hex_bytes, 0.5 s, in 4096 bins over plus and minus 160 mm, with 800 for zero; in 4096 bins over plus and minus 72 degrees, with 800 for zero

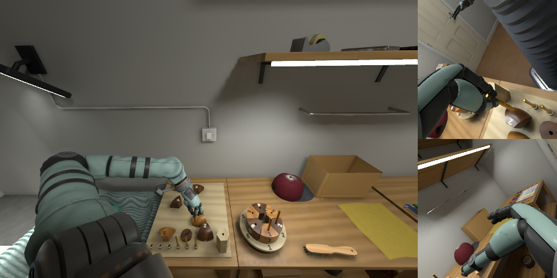R 420 463 -69, -24 2 97, 97 -6 25, 81, tips 13 -10 103, 18 89 104, 3 90 105. L -66 520 339, 0 100 0, -84 0 54, 1, tips 12 -32 105, 18 -46 106, 4 -45 105. Base. Head 46 28. Camera 1539, -1 48 88, 100 1 0

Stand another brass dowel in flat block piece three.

7FE8048048008008000008008008008008008008008008003142EC6E48137F66FEFFF800800800800800800800800800800800800800800
